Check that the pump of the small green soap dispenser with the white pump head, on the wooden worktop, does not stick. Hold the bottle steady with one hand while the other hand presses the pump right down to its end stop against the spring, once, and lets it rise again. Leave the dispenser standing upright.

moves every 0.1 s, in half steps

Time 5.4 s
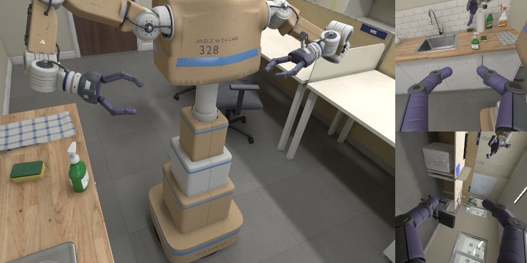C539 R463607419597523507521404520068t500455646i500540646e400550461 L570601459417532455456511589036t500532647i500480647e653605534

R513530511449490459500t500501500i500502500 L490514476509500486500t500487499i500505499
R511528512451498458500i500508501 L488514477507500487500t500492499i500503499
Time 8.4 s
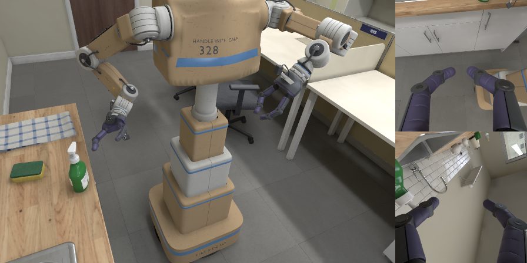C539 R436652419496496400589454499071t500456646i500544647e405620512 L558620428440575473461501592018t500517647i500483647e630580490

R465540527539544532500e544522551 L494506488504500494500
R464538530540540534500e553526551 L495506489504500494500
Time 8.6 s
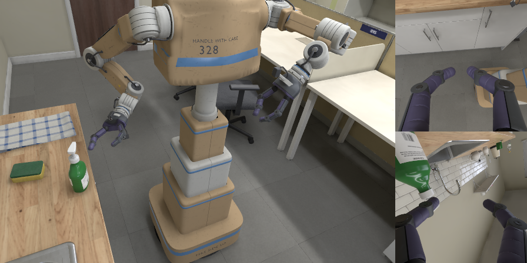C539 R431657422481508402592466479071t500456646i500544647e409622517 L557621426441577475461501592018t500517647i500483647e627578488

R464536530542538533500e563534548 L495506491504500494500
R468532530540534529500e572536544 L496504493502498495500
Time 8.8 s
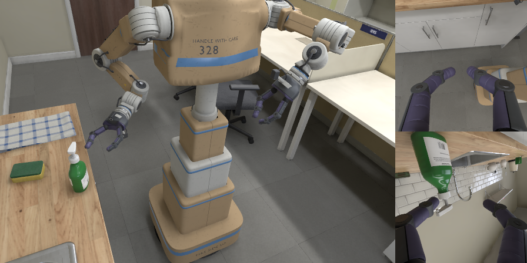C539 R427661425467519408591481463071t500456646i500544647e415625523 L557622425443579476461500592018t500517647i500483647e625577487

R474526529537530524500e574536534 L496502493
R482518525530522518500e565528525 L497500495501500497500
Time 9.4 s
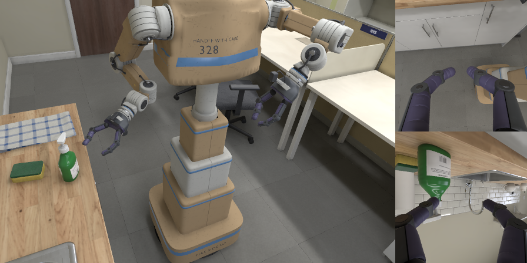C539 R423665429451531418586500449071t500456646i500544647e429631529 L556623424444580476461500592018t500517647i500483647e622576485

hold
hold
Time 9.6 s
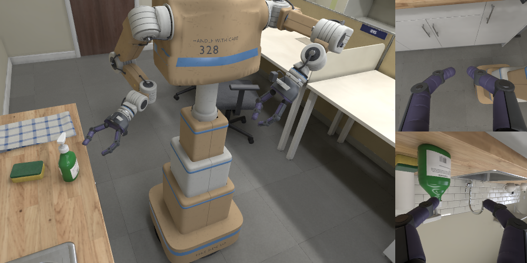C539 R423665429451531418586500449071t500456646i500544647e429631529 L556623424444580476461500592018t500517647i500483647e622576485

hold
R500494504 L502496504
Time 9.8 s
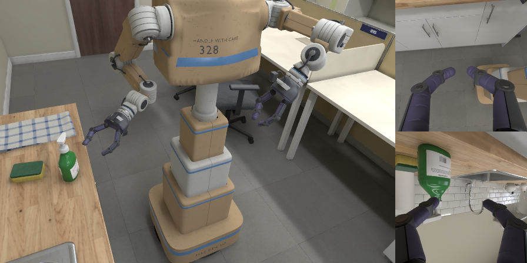C539 R423665429451531418586500449071t500456646i500544647e429631529 L556623424444580476461500592018t500517647i500483647e622576485

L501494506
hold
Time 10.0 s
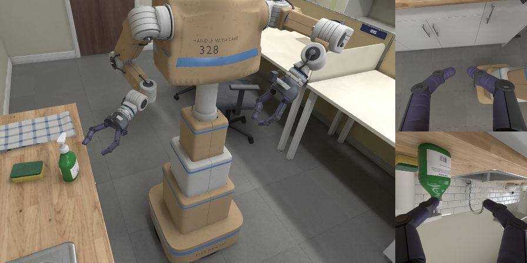C539 R423665429451531418586500449071t500456646i500544647e429631530 L556623424444580476461500592018t500517647i500483647e622576485

hold
hold
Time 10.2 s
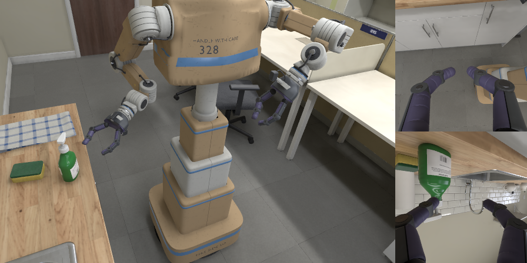C539 R423665429451531418586500449071t500456646i500544647e429631530 L556622424444580476461500592018t500517647i500483647e622576486

R484496504500504500500t500508500i500492500 Lt500494500i500505500
R462496506500510500500t500512500i500488500
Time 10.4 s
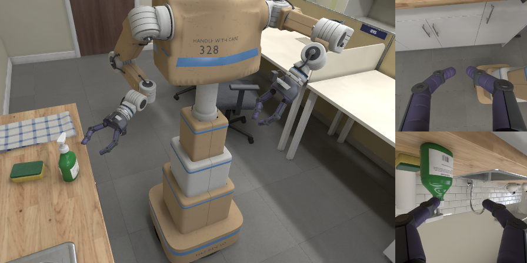C539 R421665430450531419585500447064t500460646i500541647e429630530 L556622424444580476461500592013t500514647i500485647e622576485

R443496507500514500500t500512500i500488500 Lt500494500i500505500
R430496504500516500500t500503499i500495499e487496497 Lt500497499i500503499
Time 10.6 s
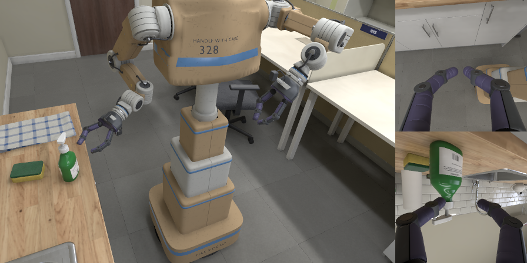C539 R414665430446531422582500443049t500468646i500533647e427630529 L556622424444580476461500592007t500511647i500488647e622576485

R432496490500512500500t500511497i500483496e492500493 Lt500493497i500509497
R445496476500508500500t500504499i500495499 Lt500499500i500502500
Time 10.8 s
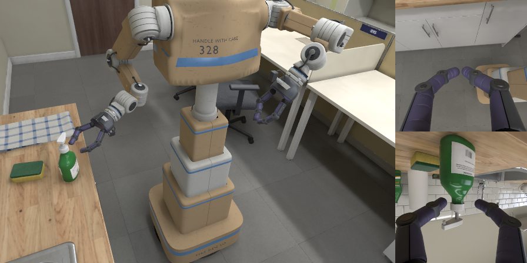C539 R407665428443531424580500440037t500472645i500526645e426629529 L556622424444580476461500592000t500508645i500492645e622576485

R459496469t500510499i500488498
R472496472t500496502i500506502
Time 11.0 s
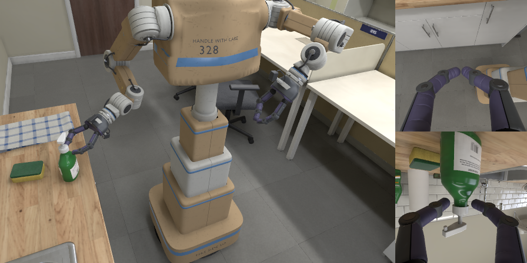C539 R403665425442531425579500439030t500475645i500523645e424630526 L556622424444580476461500592002t500509646i500491646e622576485

R479496477i500506502 L502498504
R485496480 Lt500501500
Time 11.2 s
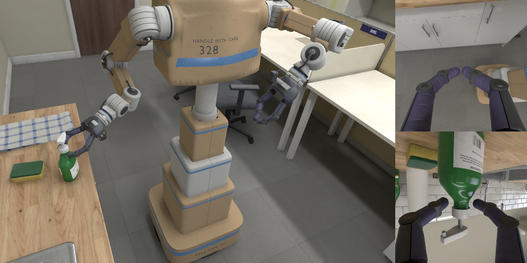C539 R401665422442531425579500439041t500470646i500528646e422630523 L556623424444580476461500592002t500509646i500491646e622576486

R493496490t500498500
hold
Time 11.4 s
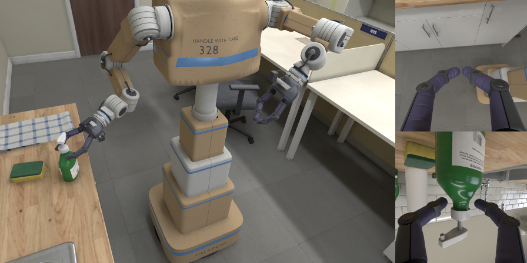C539 R400665421442531425579500439043t500470646i500530647e421630522 L556623424444580476461500592003t500510646i500491646e622576486

hold
hold
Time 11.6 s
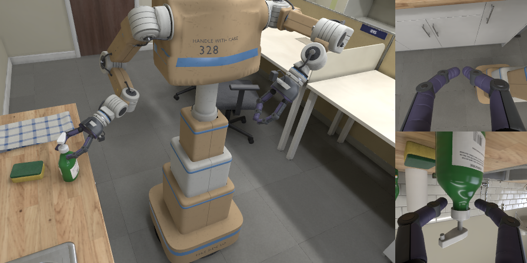C539 R400665421442531425579500439043t500469646i500530647e421630522 L556623424444580476461500592003t500510646i500491646e622576486

hold
hold
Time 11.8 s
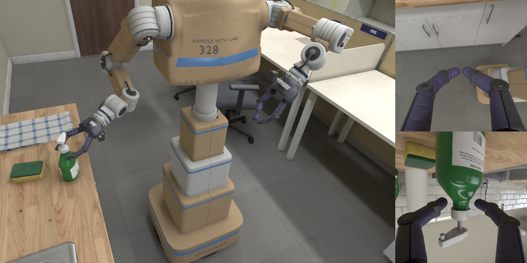C539 R400665421442531425579500439043t500469646i500530647e421630522 L556623424444580476461500592003t500510646i500491646e622576486

R502498504
hold
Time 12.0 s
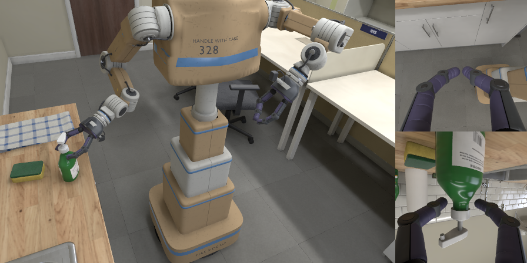C539 R400665421442531425579500439043t500469646i500530647e421630522 L556623424444580476461500592003t500510646i500491646e622576486

hold
hold
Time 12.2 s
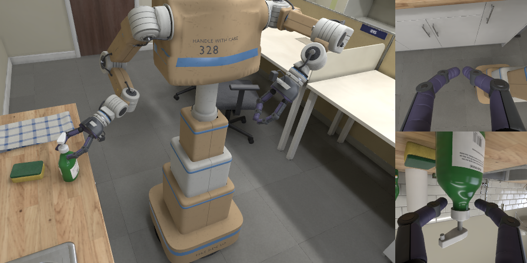C539 R401665421442531425579500439043t500469646i500530647e421630522 L556623424444580476461500592003t500510646i500491646e622576486

Rt500505500i500495500
hold
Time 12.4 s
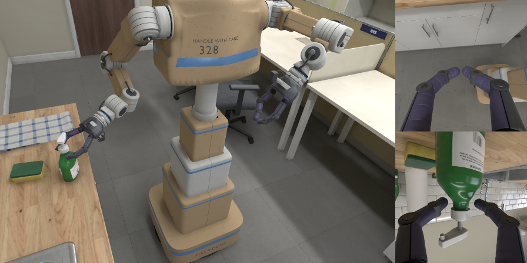C539 R401665421442531425579500439039t500472646i500528647e421630522 L556623424444580476461500592003t500510646i500491646e622576486

Rt500505500i500495500
Rt500505500i500495500
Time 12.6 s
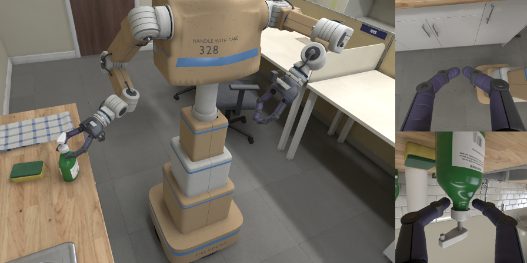C539 R400665421442531425579500439033t500475646i500525647e421630522 L556623424444580476461500592003t500510646i500491646e622576486

Rt500505500i500495500
Rt500505500i500495500
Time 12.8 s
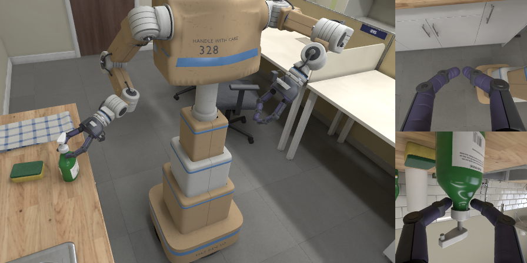C539 R400665421442531425579500439027t500478646i500522647e421630522 L556623424444580476461500592003t500510646i500491646e622576486

Rt500505500i500495500
Rt500505500i500495500
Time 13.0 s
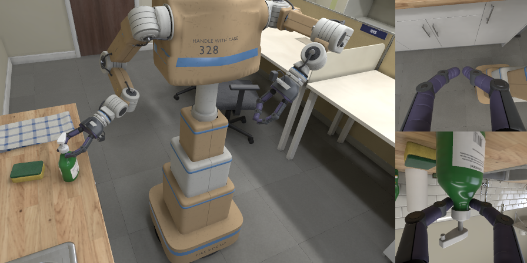C539 R400665421442531425579500439023t500480646i500520647e421630522 L556623424444580476461500592003t500510646i500491646e622576486

Rt500501500i500499500
Rt500509496i500486494
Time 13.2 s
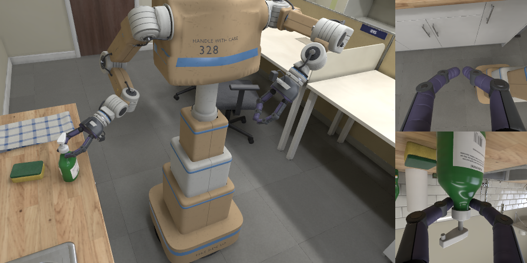C539 R400665421442531425579500439023t500480647i500520647e421630522 L556623424444580476461500592003t500510646i500491646e622576486

Rt500518492i500474488
Rt500524488i500466482
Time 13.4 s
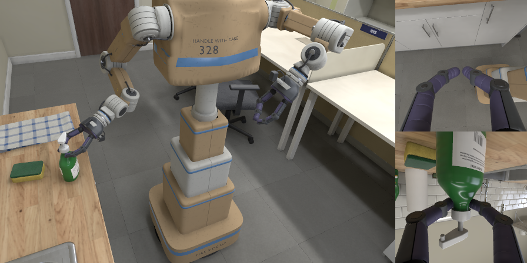C539 R400665421442531425579500439019t500482645i500518646e421630522 L556623424444580476461500592003t500510646i500491646e622576486

Rt500522489
Rt500522490
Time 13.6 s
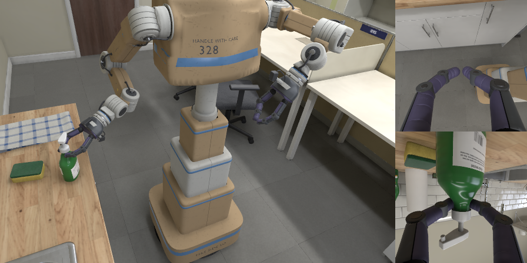C539 R400665421442531425579500439018t500483645i500518646e421630522 L556623424444580476461500592003t500510646i500491646e622576486

hold
hold
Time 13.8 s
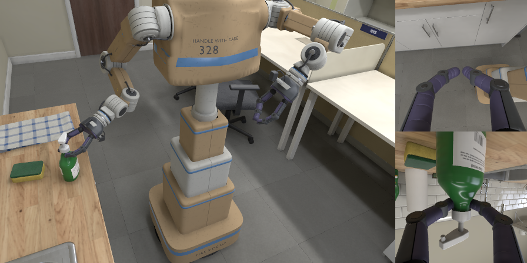C539 R400665421442531425579500439018t500483645i500518646e421630522 L556623424444580476461500592003t500510646i500491646e622576486

R502474504
R505452502
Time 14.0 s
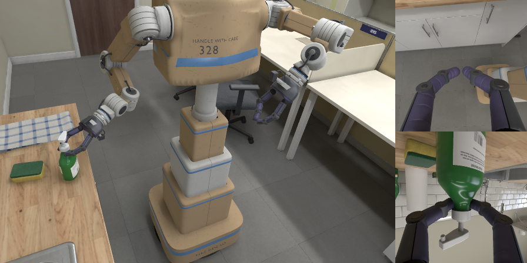C539 R401662421442531425579500439018t500483645i500518646e421630522 L556623424444580476461500592003t500510646i500491646e622576486

R522442491500494500500
R545444479500488500500
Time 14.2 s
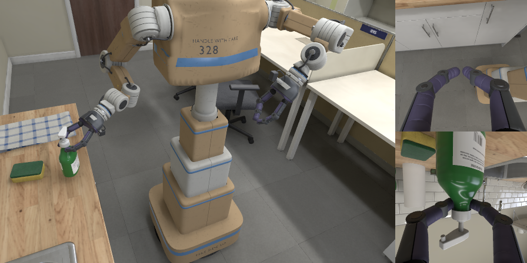C539 R403657420444532423581500441018t500483645i500518646e421630523 L556622424444580476461500592003t500510646i500491646e622576486

R572462465498480501500
R591482458498476501500
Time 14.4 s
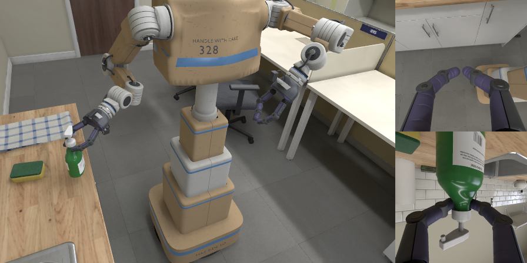C539 R412654415450531419585500447018t500483645i500518646e423632521 L556623424444580476461500592003t500510646i500491646e622576486

R601494455498474501500
R601496457498472501500e520528465
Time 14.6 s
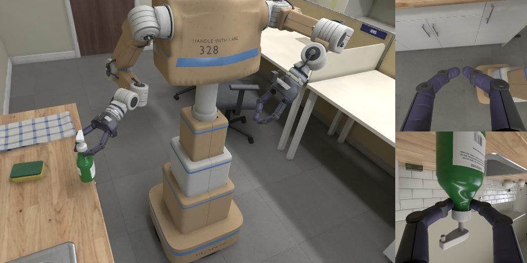C539 R422654410457531415589500455018t500483645i500518646e426636518 L556623424444580476461500592003t500510646i500491646e622576486

R602496459500470500500
R601496464500470500500
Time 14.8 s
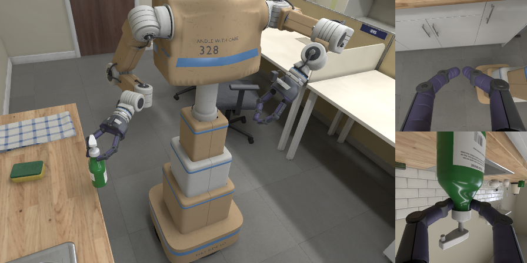C539 R433654406466531411594500465018t500483645i500518646e428639515 L556623424444580476461500592003t500510646i500491646e622576486

R604494471499472498500
R607494476500472500500
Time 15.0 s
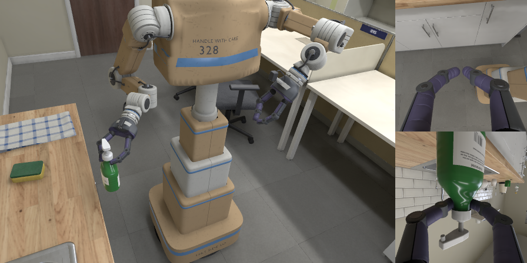C539 R444653403475531408596500474018t500483645i500518646e431641512 L556623424445580476461500592003t500510646i500491646e622576486

R610496482500470500500
R612496485500468500500
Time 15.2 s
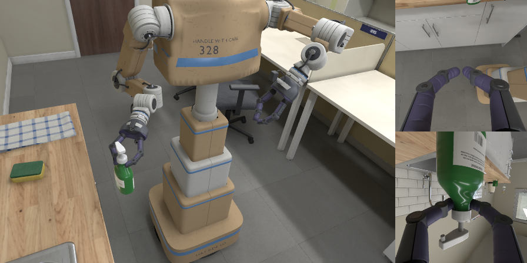C539 R456654400485531406599500484018t500483645i500518646e435643510 L556623424444580476461500592003t500510646i500491646e622576486

R611496492499468498500
R609496498499470498500
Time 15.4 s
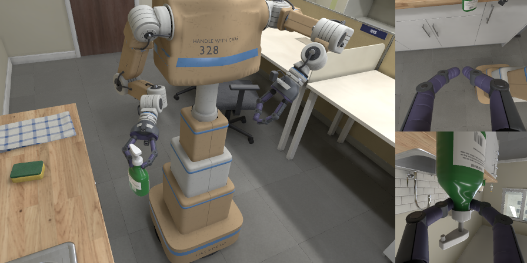C539 R465653399492531405600500492018t500483645i500518646e437645508 L556623424444580476461500592003t500510646i500491646e622576486

R611496506500470500500
R611496510500470500500 L499498503
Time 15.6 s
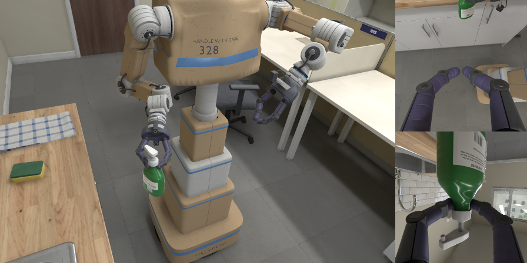C539 R479653400505531405600500505018t500483645i500518646e440646507 L556623424445580476461500592003t500510646i500491646e622576486

R609496516500470500500 L494502501
R608496521500470500500 L487506497
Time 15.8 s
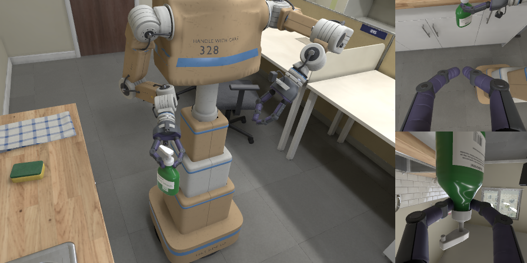C539 R488653401512531406599500513018t500483645i500518646e443647506 L556623424444580476461500592003t500510646i500491646e622576485

R609496527500470500500 L478510493
R607496533500470500500e520508485 L473512491
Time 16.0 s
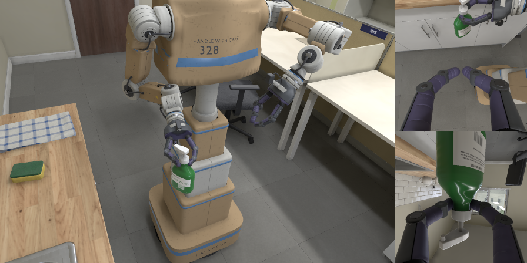C539 R502653404524531408597500525018t500483645i500518646e446648506 L553625423444580476461500592003t500510646i500491646e620576484

R604496536500470500500 L468516490
R601496538500472500500 L468518490
